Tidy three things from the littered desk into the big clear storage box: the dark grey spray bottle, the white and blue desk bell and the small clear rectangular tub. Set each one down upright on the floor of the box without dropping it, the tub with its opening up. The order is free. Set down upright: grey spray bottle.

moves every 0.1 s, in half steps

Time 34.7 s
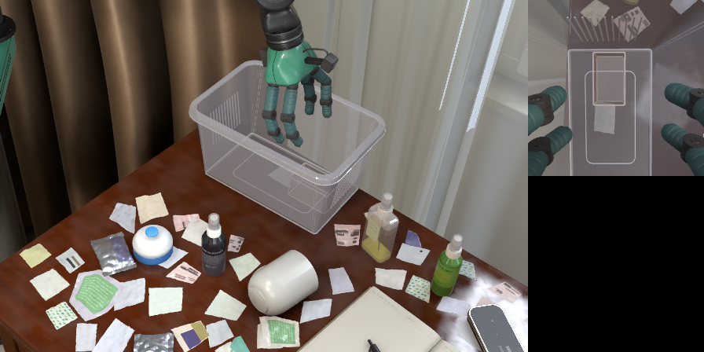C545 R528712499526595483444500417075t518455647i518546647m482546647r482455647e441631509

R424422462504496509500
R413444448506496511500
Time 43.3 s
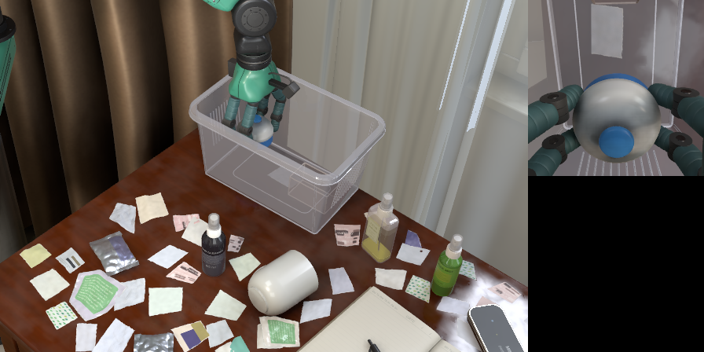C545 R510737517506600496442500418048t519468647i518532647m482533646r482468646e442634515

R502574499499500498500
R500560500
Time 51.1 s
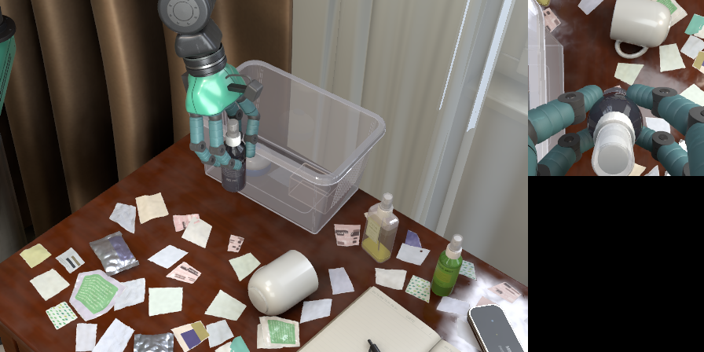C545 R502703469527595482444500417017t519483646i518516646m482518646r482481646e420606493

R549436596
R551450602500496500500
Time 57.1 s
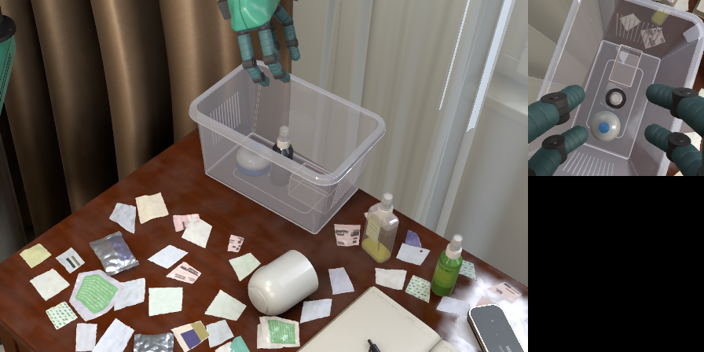C545 R518691508542590488473500404046t519469647i518531646m482531646r482468646e422606511

hold
hold
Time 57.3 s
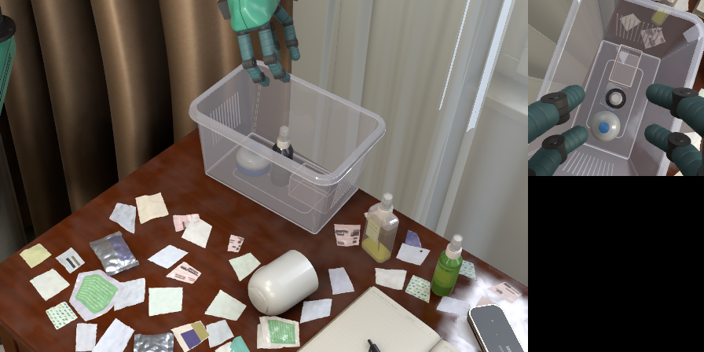C545 R518691508542590488473500404046t519469647i518531646m482531646r482468646e422606511

hold
hold
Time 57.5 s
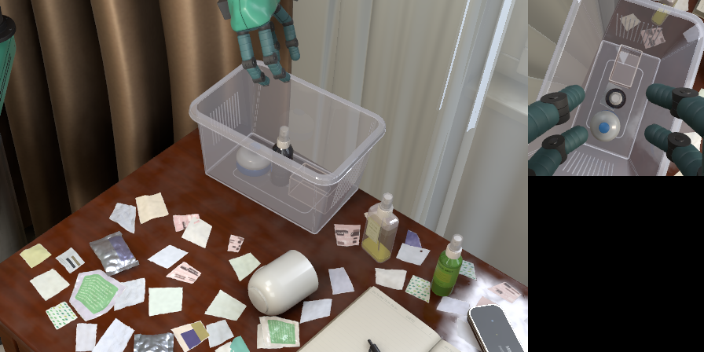C545 R518691508542590488473500404046t519469647i518531646m482531646r482468646e422606511

done
